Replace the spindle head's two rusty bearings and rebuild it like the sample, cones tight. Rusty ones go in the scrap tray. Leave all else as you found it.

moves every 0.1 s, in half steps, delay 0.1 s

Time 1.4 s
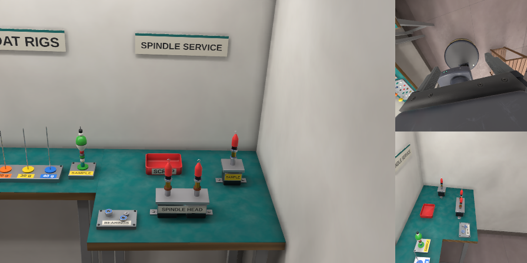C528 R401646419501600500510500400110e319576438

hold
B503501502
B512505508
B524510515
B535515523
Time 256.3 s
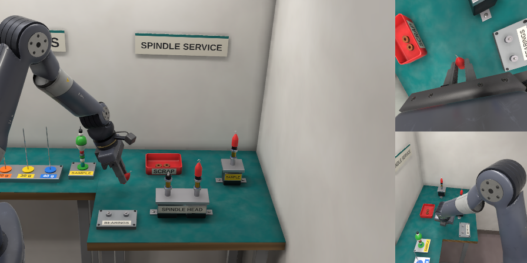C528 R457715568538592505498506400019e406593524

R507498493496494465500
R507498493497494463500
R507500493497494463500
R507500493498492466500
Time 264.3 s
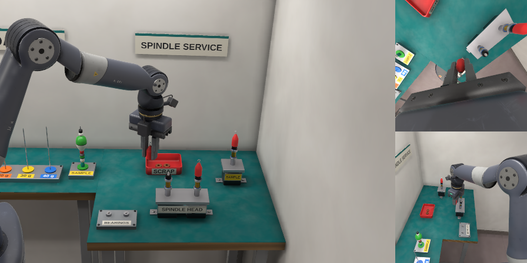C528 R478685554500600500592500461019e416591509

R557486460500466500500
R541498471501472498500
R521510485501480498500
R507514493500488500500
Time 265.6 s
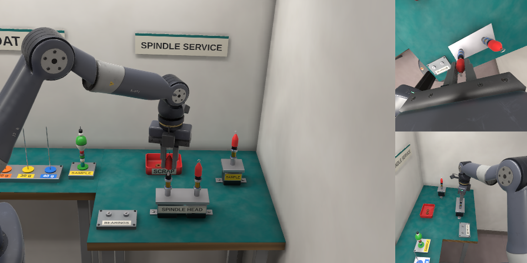C528 R490688546500600500599500490019e424595508

R499520497
R498508499498506499500
R499504497498542499500
R498500499500582500500
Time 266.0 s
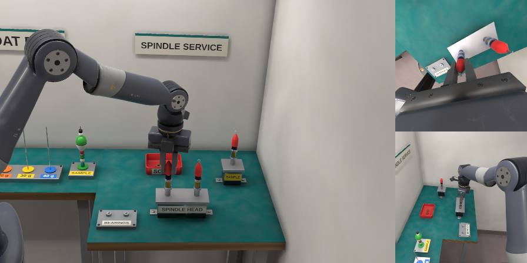C528 R490692546500600500599500484019e425596509

R498500499500600500500
R498500499498602499500
R498500499498604499500
R500500500498602499500
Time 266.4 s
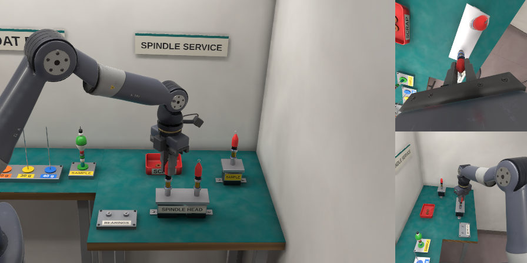C528 R490692546500600500562500421019e425596509

R500500500498602499500
R500500500498602499500
R500500500498604499500
R500500500498602499500
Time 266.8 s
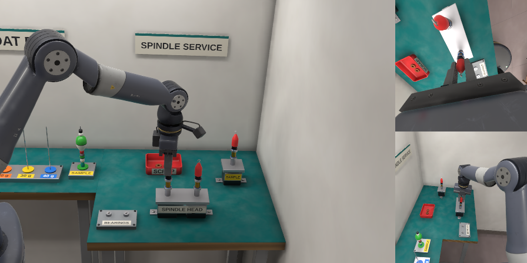C528 R490692547499600500489500401019e425596509

R500500500498602499500
R500500500498602499500
R503500499498602499500
R503500499498602499500
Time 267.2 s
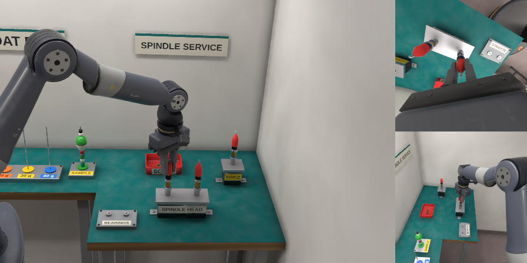C528 R490692547500600501422500437019e425596509

R503500499497602501500
R503500499497604501500
R503500499498602499500
R501500498498604499500
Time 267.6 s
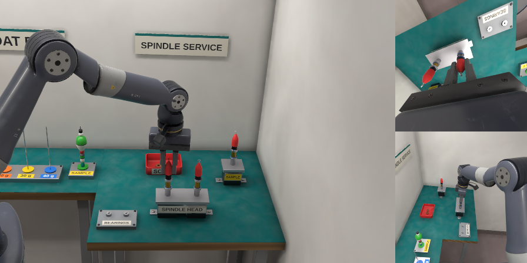C528 R490692547500600500400500509019e425596509

R501500498498604499500
R502500497498596499500
R501500498500558500500
R501500498500520500500
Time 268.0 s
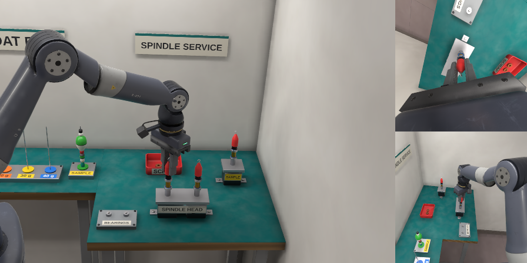C528 R491692547500600500431500572019e425596509

hold
hold
R499500497500484500510
R498502496500464500509
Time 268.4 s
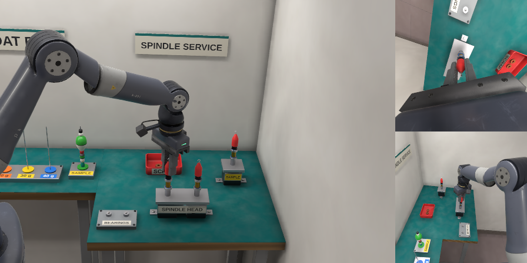C528 R491692547500600500430500572024e425596509

R498500496500434500500
R498498499500406500500
R498498499500392500500
R498500499502392501500
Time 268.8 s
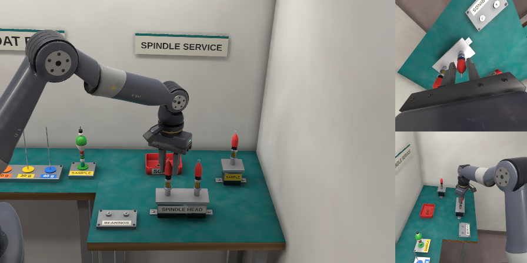C528 R491692547500600500404500527028e425596509

R499498497502392501500
R499498497502392501500
R498498499502392501500
R498498499501392498500
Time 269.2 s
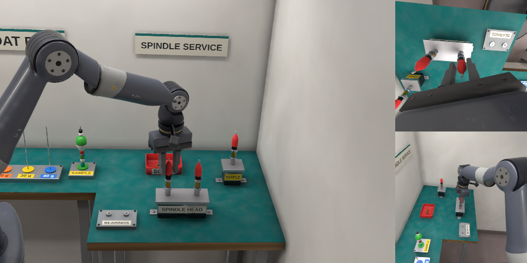C528 R491692547499600500415499447028e425596509

R499498497501394498500
R499498497502392501500
R498500499501390503500
R498500499500392500500
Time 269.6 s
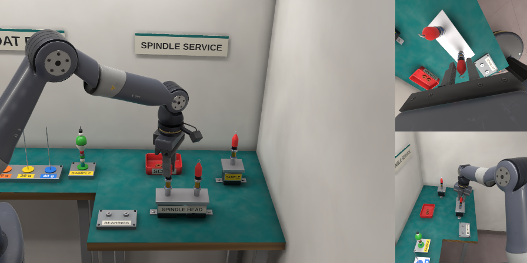C528 R491692546500600500480500402028e425596509

R498498499500392500500
R499498497500394500500
R499498497502394501500
R499498497502392501500
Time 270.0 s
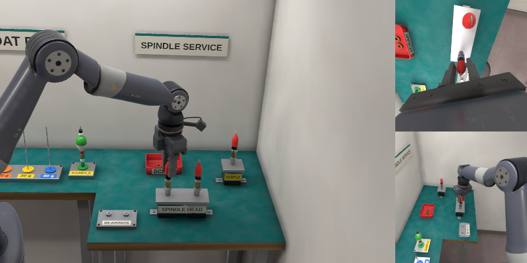C528 R491692547500600500557500418028e425596509

R498498499500390500500
R498500499500392500500
R498500499502392501500
R499498497502392501500
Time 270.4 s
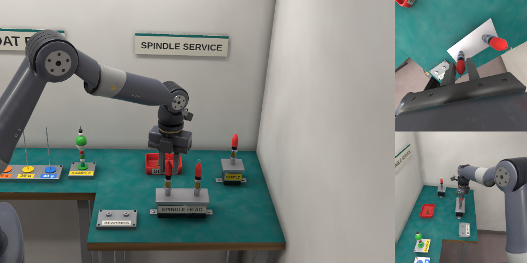C528 R490692547500600500599500487028e425596509

R499498497500392500500
R498498499501390498500
R498498499502392501500
R498498499502392501500
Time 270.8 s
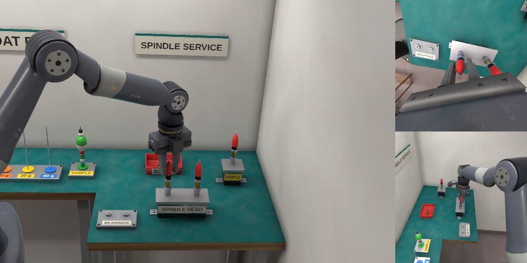C528 R491692547500600500577500564028e425596509

R499500497502394501500
R499498497500392500500
R499498497500392500500
R498498499503398499500
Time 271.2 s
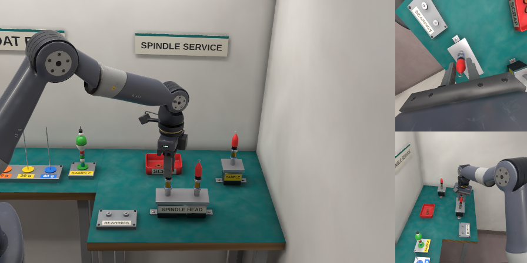C528 R491692546500600499497501600028e425596509

R498498499503436499500
R498498499500478500500
hold
R499500497500500500472
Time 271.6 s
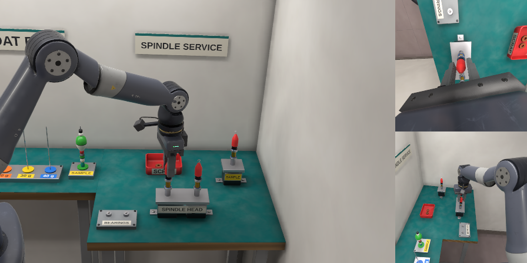C528 R491692547500600500468500595028e425596509

hold
hold
hold
hold
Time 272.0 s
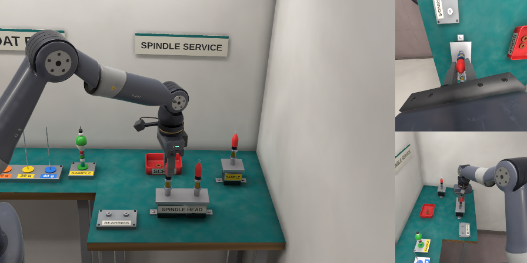C528 R491692547500600500468500595019e425596509

hold
R498498499500548500500
R498500499500594500500
R498500499498608499500
R498500499498610499500
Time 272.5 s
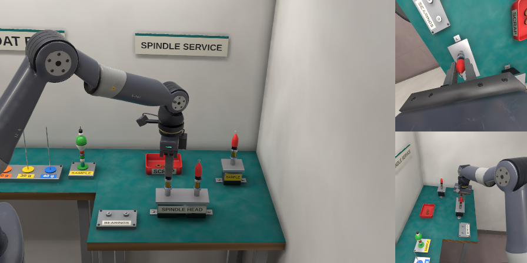C528 R491692546500600500513500599019e425596509

R498500499498610499500
R498500499498610499500
R498500499498610499500
R498500499498610499500
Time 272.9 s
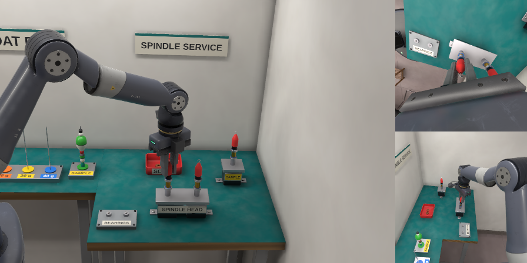C528 R490692546500600500582500557019e425596509

R500500500500610500500
R500500500500610500500
R500500500498610499500
R502500501500610500500
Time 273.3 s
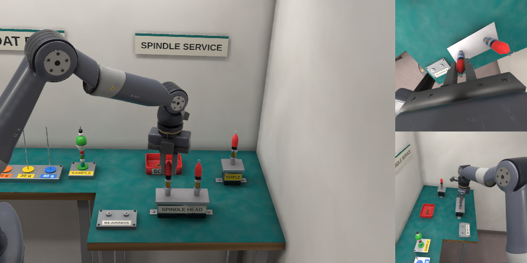C528 R490692546500600500597500478019e425596509

R502500501500610500500
R502500501498612499500
R502500501498610499500
R503500499498610499500
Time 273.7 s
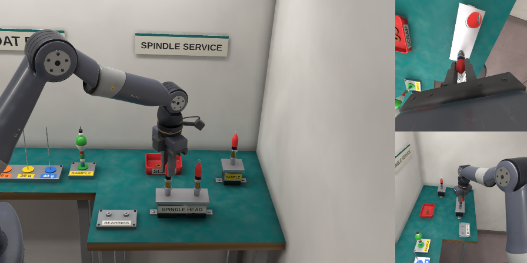C528 R490692546500600500549500413019e425596509

R503500499498612499500
R503500499498610499500
R503500499498610499500
R504500498498612499500
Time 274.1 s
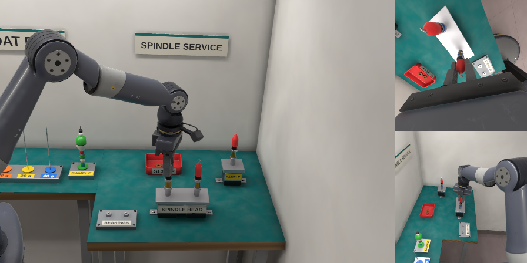C528 R490693547499600500469500405019e425596509

R504500498498612499500
R502500497498610499500
R502500497497608501500
R502500497497608501500
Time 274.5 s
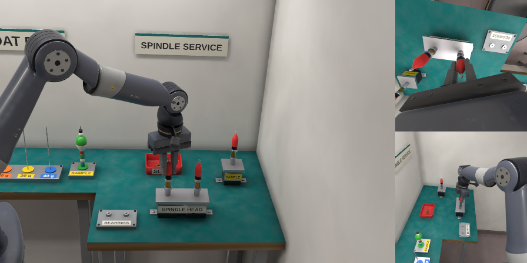C528 R490693547500600501408500460019e425596509

R500500496497610501500
R500500496497612501500
R500500496497608501500
R500500496497602501500
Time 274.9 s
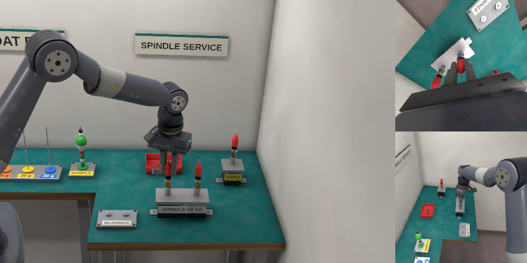C528 R490693547500600501409500541019e425596509

R499500497497564501500
hold
hold
hold
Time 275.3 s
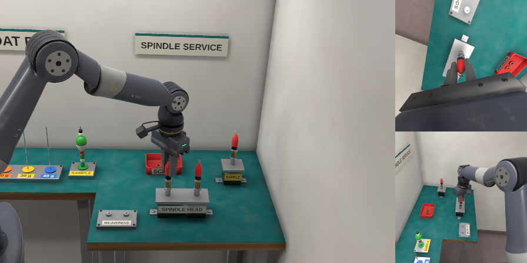C528 R491693547500600500431500572019e425596509

R499498497500484500510
R499498497500464500508
R499498497500434500500
R498498499500408500500
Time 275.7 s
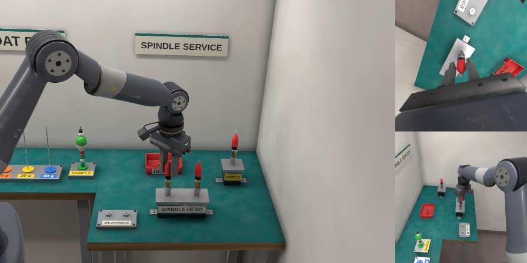C528 R491693547500600500418500558027e425596509

R498498499500394500500
R499498497500392500500
R499498497502394501500
R498498499502392501500
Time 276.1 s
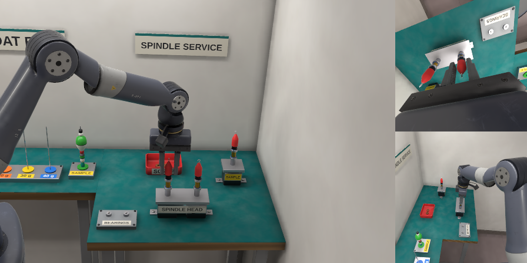C528 R491693546500600499401500483027e425596509

R498498499502392501500
R498498499500392500500
R499498497500394500500
R498498499502394501500
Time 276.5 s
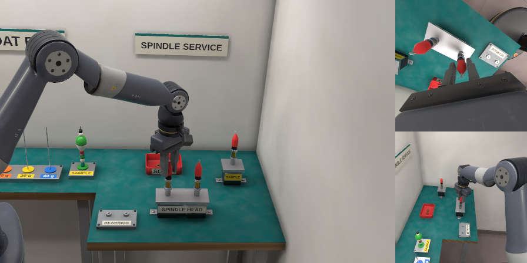C528 R491692547500600499445499417027e425596509

R499500497502394501500
R499500497502394501500
R498498499502392501500
R498498499500392500500
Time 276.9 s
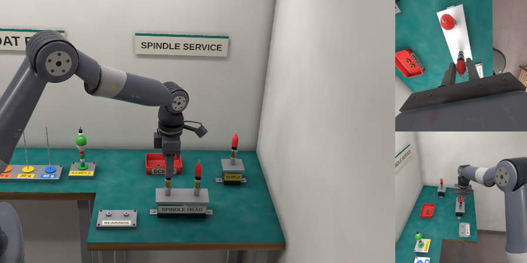C528 R491693547500600500522500402027e425596509

R498498499501392498500
R498498499502394501500
R499498497502394501500
R499500497500392500500
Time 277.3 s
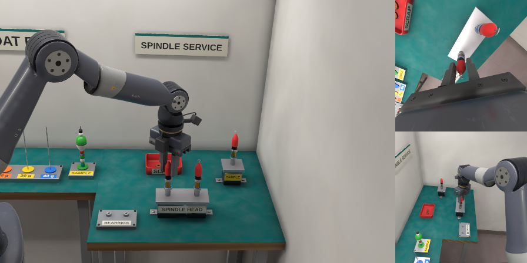C528 R490692547500600500586500449027e425596509

R499498497500392500500
R498498499500394500500
R498498499502392501500
R498498499502394501500
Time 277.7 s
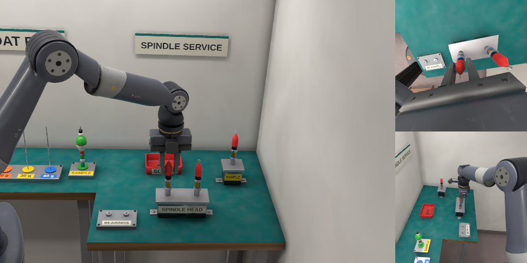C528 R491692547500600500596500527027e425596509

R499500497500392500500
R499500497501392498500
R498498499502392501500
R497498498502392501500
